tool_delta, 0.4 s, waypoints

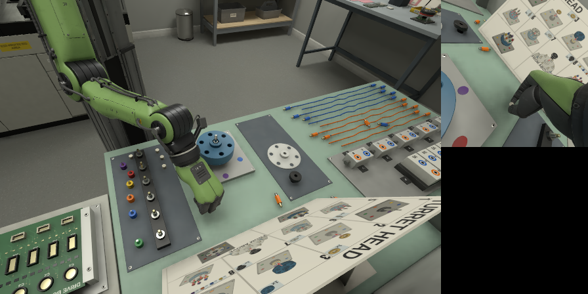R -11 491 253, -6 100 -6, 70 0 -71, 0, tips 15 37 125, 16 59 126, 7 44 67, -10 42 60. Base. Camera 1365, 4 74 67, 100 -5 0

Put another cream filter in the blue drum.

R498498500501519527501t501506498i500494498m500500500r500500500 B500500500
